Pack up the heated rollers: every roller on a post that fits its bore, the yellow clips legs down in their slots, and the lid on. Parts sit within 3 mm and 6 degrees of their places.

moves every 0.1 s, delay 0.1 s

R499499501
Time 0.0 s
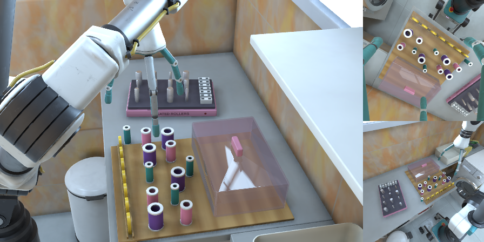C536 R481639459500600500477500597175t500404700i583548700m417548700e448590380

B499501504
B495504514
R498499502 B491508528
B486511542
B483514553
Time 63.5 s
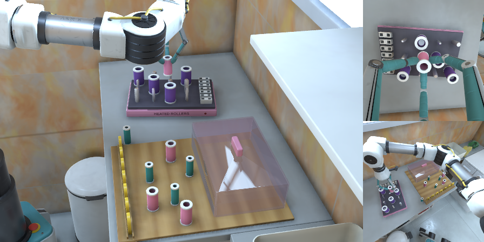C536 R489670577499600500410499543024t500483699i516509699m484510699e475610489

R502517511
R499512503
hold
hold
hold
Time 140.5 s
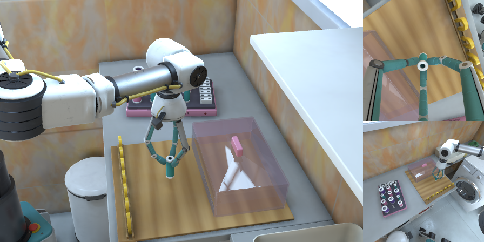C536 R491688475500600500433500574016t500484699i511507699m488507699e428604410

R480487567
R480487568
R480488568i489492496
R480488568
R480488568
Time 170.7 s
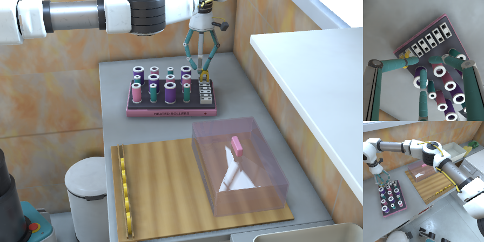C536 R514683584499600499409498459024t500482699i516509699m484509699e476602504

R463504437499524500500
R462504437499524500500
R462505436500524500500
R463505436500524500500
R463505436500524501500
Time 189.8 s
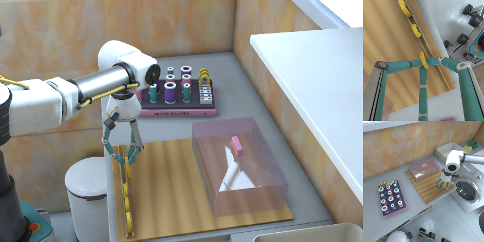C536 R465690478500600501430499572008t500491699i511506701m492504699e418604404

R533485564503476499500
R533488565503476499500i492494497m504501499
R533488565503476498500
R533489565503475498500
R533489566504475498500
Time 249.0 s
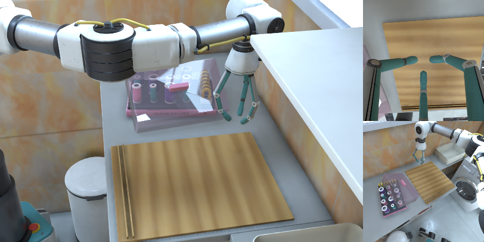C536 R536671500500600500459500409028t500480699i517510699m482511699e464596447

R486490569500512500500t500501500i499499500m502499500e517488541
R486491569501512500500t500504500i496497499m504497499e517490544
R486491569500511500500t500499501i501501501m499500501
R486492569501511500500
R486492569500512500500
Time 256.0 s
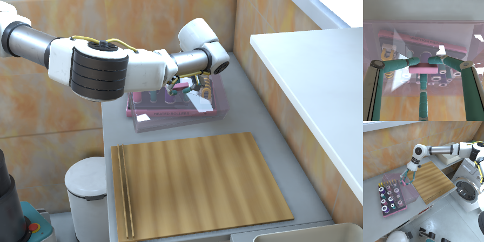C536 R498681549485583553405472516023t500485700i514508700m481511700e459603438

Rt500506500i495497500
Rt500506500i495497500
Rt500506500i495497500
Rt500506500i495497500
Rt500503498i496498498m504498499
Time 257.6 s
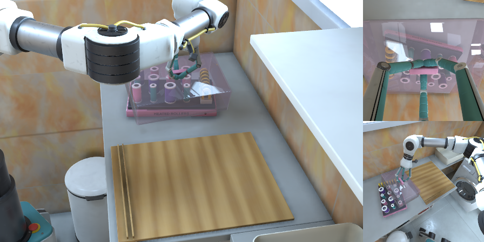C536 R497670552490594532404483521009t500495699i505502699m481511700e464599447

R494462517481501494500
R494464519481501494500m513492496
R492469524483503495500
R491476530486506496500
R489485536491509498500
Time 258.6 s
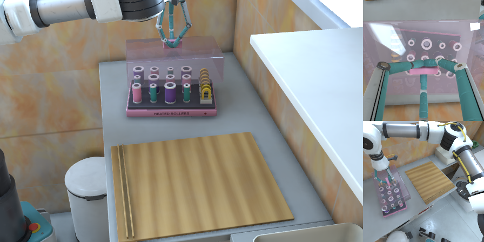C536 R492655574500600500409500542009t500495699i505502699m481511700e474583485

R494498517e500497514
hold
hold
hold
hold
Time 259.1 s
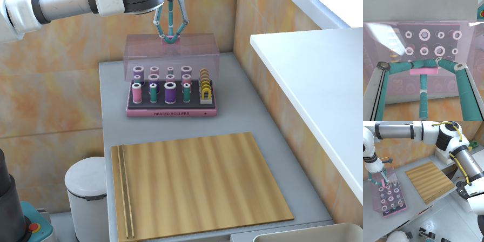C536 R491655580500600500412500547009t500495699i505502699m481511700e474582492

hold
R498505498502501500500
R498512497504502500500
R498519496505503500500
R498522496505503500500
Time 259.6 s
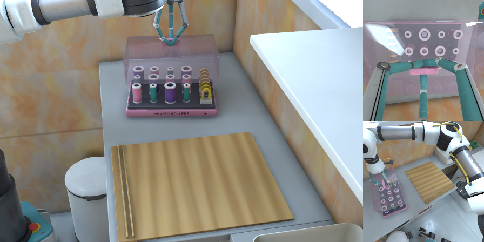C536 R491658579500600503413498548009t500495699i505502699m481511700e474583490

R498525497
R497529499
R498531500
R498531500
R498527500
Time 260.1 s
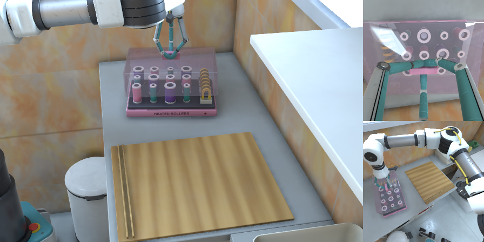C536 R491670579500600506414497550009t500495699i505502699m481511700e475588487

R498522499
R498513500
hold
hold
hold
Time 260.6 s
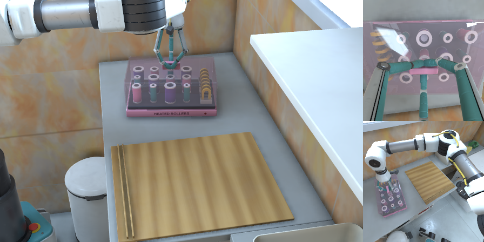C536 R491677579500600506414497550009t500495699i505502699m481511700e476592487

hold
R498500500501499500500
R499503500
R499506500501499500500
R499507500
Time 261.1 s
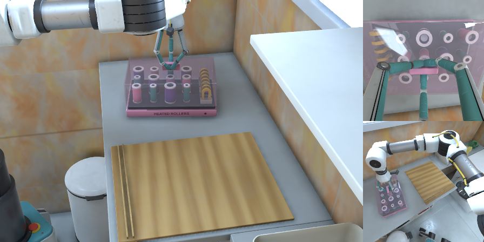C536 R491678579499600507413496550009t500495699i505502699m481511700e476592487

R498508500
R498508500
hold
hold
hold
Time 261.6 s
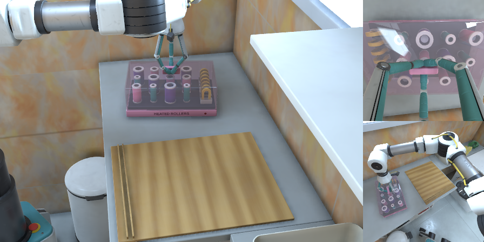C536 R491682579499600507413496549009t500495699i505502699m481511700e476594487

R498500499t500507498i492495497m510494497
Rt500502499i497498499m503498499
Rt500499500i501500500m499500500
Rt500499500i501501500m499501500
Rt500498500i502501500m499501500
R499499500t500498500i502501500m498501500
Rt500492500i506504500m495502500
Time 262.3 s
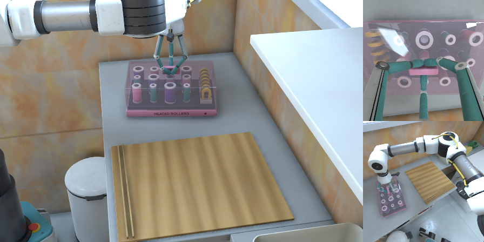C536 R491682579499600507413496549013t500493699i507504699m479513700e476594487

Rt500485500i513508500m491505499
Rt500481500i517510500m488507499
Rt500480501i518510501m486508500
Rt500482500i517510500m485508500
Rt500487500i512507500
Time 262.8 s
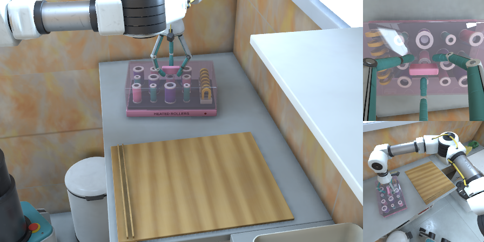C536 R491682579499600507413496549056t500469699i527515700m464521699e476594487

Rt500493500m496503500
Rm501500500
R498497500m503498500
R498486501498500499500m504498500
R497474501496500499500m504498500e499487506
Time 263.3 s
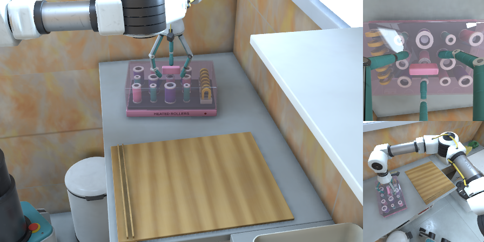C536 R491682579499600507413496549074t500459699i536521699m459524699e476594487

R492461500495500499500m504498500e498479506
R485455496494500500500m504498500
R474456492
R466461488
R465469487
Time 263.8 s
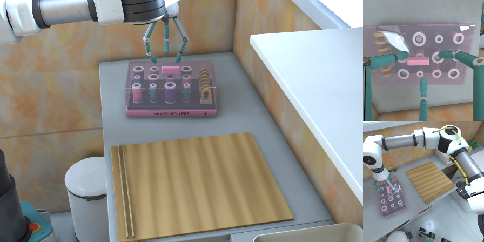C536 R486667577500600501413499549070t500459699i536521699m464521699e475587489

R470477489
R480486493
hold
hold
hold
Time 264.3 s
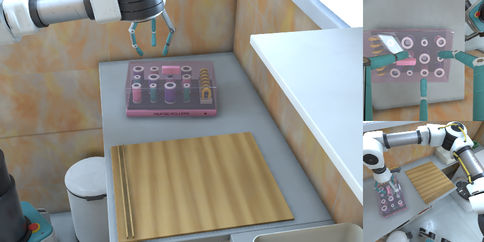C536 R477660574500600501413500549070t500459699i536521699m464521699e474583485

hold
hold
hold
hold
hold
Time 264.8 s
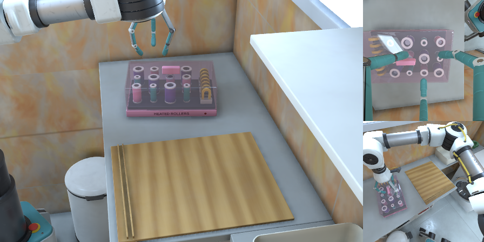C536 R477660574500600501413500549070t500459699i536521699m464521699e474583485

hold
hold
hold
hold
hold
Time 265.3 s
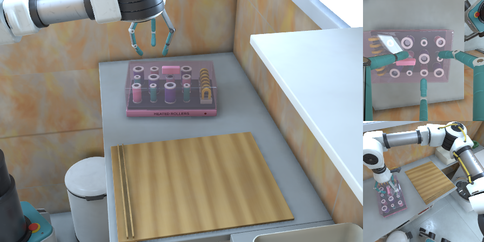C536 R477660574500600501413500549070t500459699i536521699m464521699e474583485

done
